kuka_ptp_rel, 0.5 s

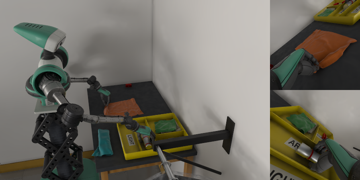R joints 58 66 -82 87 46 -29 45, 552 -373 32, 10 1 -99, 99 0 10, 45, tips 15 17 124, 21 78 125, 4 77 125, -12 79 122, -27 80 109. L joints -13 36 -18 129 21 -62 25, 355 143 26, -3 -15 -99, -97 24 0, 0, tips 15 -42 125, 21 -54 126, 3 -49 126, -13 -47 121, -28 -49 109. Torso joints 346. Base. Camera 246 -1619 1069, 17 87 -47, 98 -20 -3

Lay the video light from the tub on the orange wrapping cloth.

R: PTP_REL {A1 0.08, A2 -0.08, A3 -0.01, A4 -0.22, A5 0.25, A6 0.04, A7 -0.28}
R: GRIP(25.4)
R: SET_thumb({thumb_x -0.1, thumb_y 4.5, thumb_z -0.1})
R: SET_index({index_x 0.0, index_y -6.7, index_z 0.0})
R: SET_middle({middle_x 0.0, middle_y -4.6, middle_z -0.1})
R: SET_ring({ring_x 0.0, ring_y -6.7, ring_z 0.1})
R: SET_little({little_x -0.1, little_y -7.1, little_z 0.0})
L: GRIP(0.2)
